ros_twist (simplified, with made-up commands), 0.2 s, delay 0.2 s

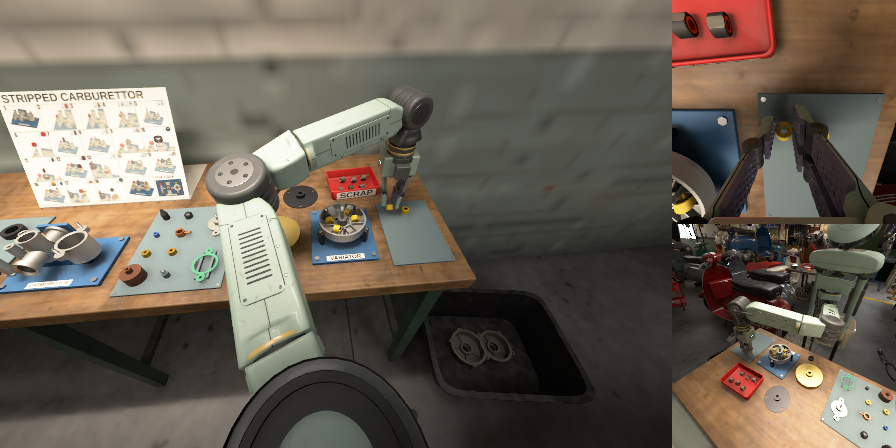R 734 -202 42, 1 0 -100, 0 -100 0, 19. Base. Head -5 46. Camera 236 -7 483, 69 -6 -72, -9 -100 0

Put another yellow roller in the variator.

twist: {linear: {x: 0.009, y: -0.002, z: -0.017}, angular: {x: 0.00, y: 0.54, z: 0.04}}
gripper: {position: 0.016}
cmd_vel: {linear: {x: 0.000, y: 0.000}, angular: {z: 0.00}}
head: {pan: 0.00, tilt: 0.00}
